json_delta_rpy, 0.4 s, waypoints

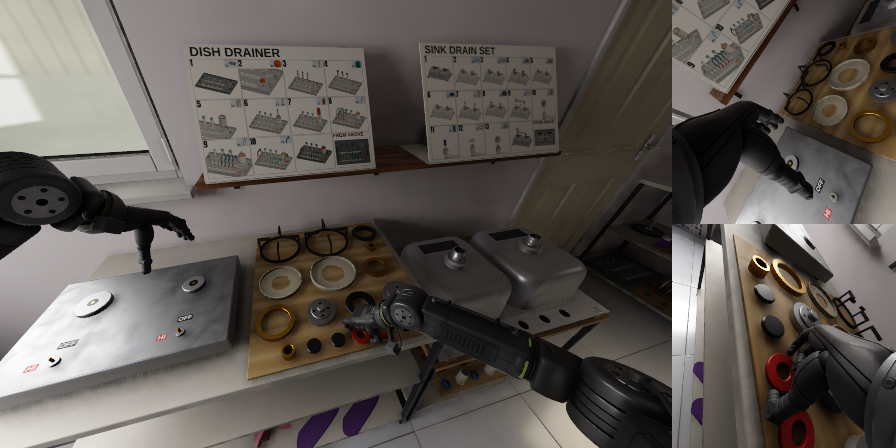R 476 34 789, 0 0 -100, 26 96 0, 35, tips 13 6 93, 13 71 93, 5 36 63, -9 34 56, -18 33 50. L 386 417 1087, 0 0 -100, -100 0 0, 81, tips 13 10 103, 18 -89 104, 3 -90 105, -11 -90 102, -24 -88 86. Base. Camera 138 22 1376, 81 19 -56, 23 -97 0

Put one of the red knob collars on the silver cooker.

{"right": {"position": {"x": -0.2, "y": -0.8, "z": -7.5}, "rotation": {"roll": 0.4, "pitch": 0.0, "yaw": -0.1}, "grip": 0.33, "thumb": {"thumb_x": -0.2, "thumb_y": 6.1, "thumb_z": -2.3}, "index": {"index_x": -0.1, "index_y": -4.7, "index_z": -2.3}, "middle": {"middle_x": 0.0, "middle_y": 0.0, "middle_z": 0.3}, "ring": {"ring_x": -0.1, "ring_y": 0.1, "ring_z": 0.2}, "little": {"little_x": 0.3, "little_y": 0.0, "little_z": -0.1}}, "left": {"position": {"x": 0.5, "y": 0.1, "z": -0.4}}}
